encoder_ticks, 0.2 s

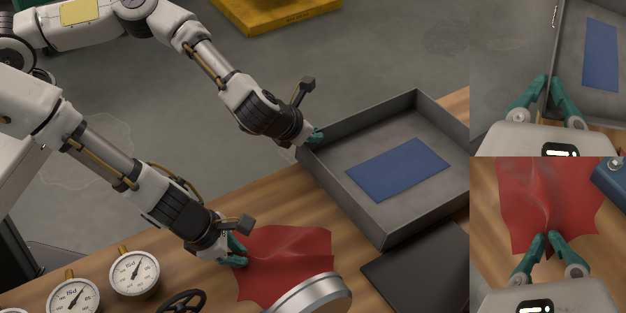R joints -19 41 -8 98 -133 -8 -47, 600 -53 18, 56 16 -81, 29 -96 1, 3. L joints 31 75 66 71 62 -71 95, 681 247 51, 52 53 -67, 71 -70 0, 3. Torso joints 634. Camera 710 -485 757, -18 65 -73, 96 26 0
1831,2511,1956,3159,536,1953,1512,3,2401,2903,2801,2855,2753,1243,3135,3,634

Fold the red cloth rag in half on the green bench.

1821,2500,1960,3173,538,1946,1517,0,2405,2901,2802,2862,2753,1243,3137,0,634
